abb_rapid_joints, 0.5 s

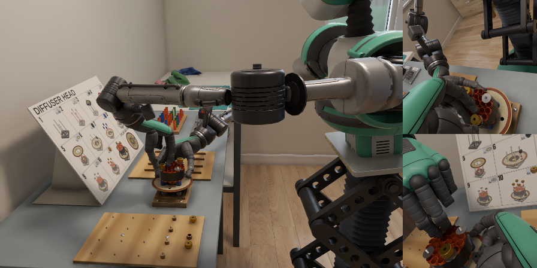R joints 54 34 -70 102 24 -27 103, 526 91 878, 2 86 -50, 100 -1 2, 46, tips 18 5 124, 15 89 125, 6 44 74, -10 40 66, -21 39 59. L joints 98 26 -96 54 129 -95 -104, 548 133 929, 0 1 -100, 67 74 1, 8, tips 11 -35 124, 24 -62 125, 6 -54 123, -10 -43 56, -22 -42 51. Torso joints 233. Base. Camera 375 927 1296, 8 -94 -34, -100 -8 -2
T_ROB_R: MoveAbsJ [54.0,33.8,-70.5,102.1,24.0,-26.9,102.6], vmax, fine, tool0;
T_ROB_R: g_MoveTo 46.1;
T_ROB_R: Set_thumb [17.6,4.9,124.2];
T_ROB_R: Set_index [15.3,88.5,125.2];
T_ROB_R: Set_middle [6.2,43.6,74.0];
T_ROB_R: Set_ring [-9.5,39.8,66.2];
T_ROB_R: Set_little [-21.3,39.3,59.3];
T_ROB_L: MoveAbsJ [98.4,26.0,-96.5,53.6,129.4,-95.0,-104.3], vmax, fine, tool0;
T_ROB_L: g_MoveTo 8.4;
T_ROB_L: Set_thumb [11.4,-34.5,124.0];
T_ROB_L: Set_index [23.8,-61.7,125.3];
T_ROB_L: Set_middle [6.1,-54.2,123.5];
T_ROB_L: Set_ring [-10.3,-42.8,56.2];
T_ROB_L: Set_little [-21.9,-41.6,50.7];
Set_torso [233.2];
Set_base [0.0,0.0,0.0];

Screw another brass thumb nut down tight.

T_ROB_R: MoveAbsJ [54.3,33.9,-70.8,102.0,24.7,-27.3,102.5], vmax, fine, tool0;
T_ROB_R: g_MoveTo 47.1;
T_ROB_R: Set_thumb [16.7,4.0,124.3];
T_ROB_R: Set_index [13.2,88.9,124.9];
T_ROB_R: Set_middle [6.2,43.6,74.1];
T_ROB_R: Set_ring [-9.5,39.8,66.1];
T_ROB_R: Set_little [-21.1,39.3,58.9];
T_ROB_L: MoveAbsJ [107.5,49.9,-106.6,92.2,116.2,-48.7,-35.1], vmax, fine, tool0;
T_ROB_L: g_MoveTo 21.2;
T_ROB_L: Set_thumb [13.8,-29.0,123.6];
T_ROB_L: Set_index [23.8,-64.8,125.3];
T_ROB_L: Set_middle [6.1,-66.5,124.7];
T_ROB_L: Set_ring [-10.2,-41.2,61.9];
T_ROB_L: Set_little [-21.0,-39.5,56.4];
Set_torso [232.0];
Set_base [0.1,-0.1,0.0];
